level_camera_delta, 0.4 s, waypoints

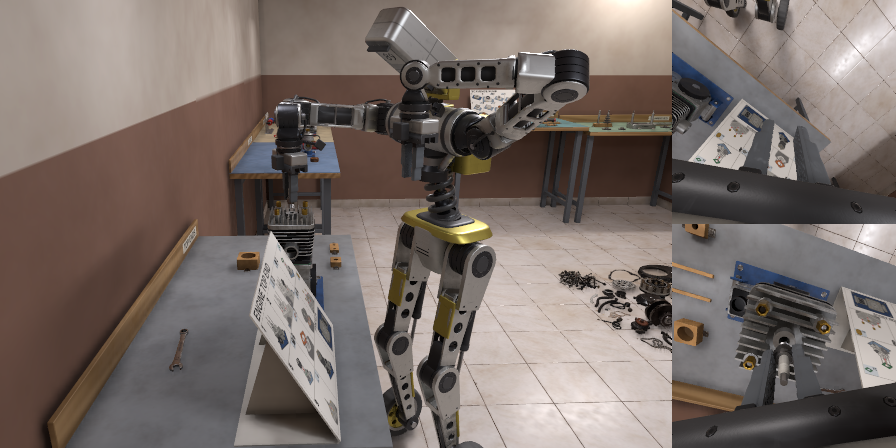R -119 359 1310, 0 100 1, 53 0 -85, 20. L 167 250 1106, 0 100 0, 50 0 -87, 24. Base. Camera 1431, 0 32 95, 100 0 0

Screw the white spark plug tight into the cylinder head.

R500506500500500500480 L500500500 B500500500
